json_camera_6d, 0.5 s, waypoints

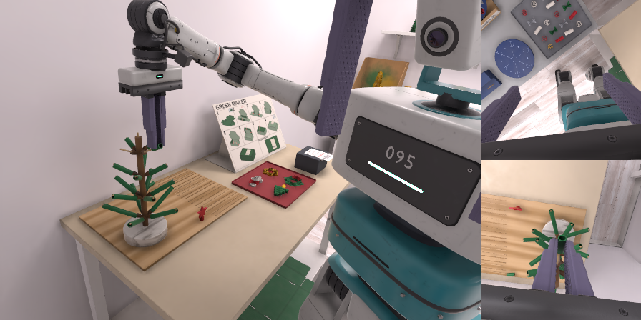R -195 -43 660, -8 90 44, -59 31 -74, 11. L 114 -6 215, -8 90 43, -42 -42 80, 128. Base. Camera 581, 8 -90 -43
{"right": {"position": [-0.195, -0.043, 0.660], "rotation": [0.801, 0.316, -0.509, -0.594, 0.311, -0.742], "gripper": 0.011}, "left": {"position": [0.114, -0.006, 0.215], "rotation": [-0.906, 0.119, -0.407, -0.417, -0.424, 0.804], "gripper": 0.128}, "base": [0.000, 0.000, 0.000]}

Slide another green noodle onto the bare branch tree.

{"right": {"position": [-0.209, -0.038, 0.674], "rotation": [0.802, 0.315, -0.509, -0.593, 0.310, -0.743], "gripper": 0.000}, "left": {"position": [0.114, -0.006, 0.215], "rotation": [-0.906, 0.119, -0.407, -0.417, -0.425, 0.804], "gripper": 0.128}, "base": [0.000, 0.000, 0.000]}
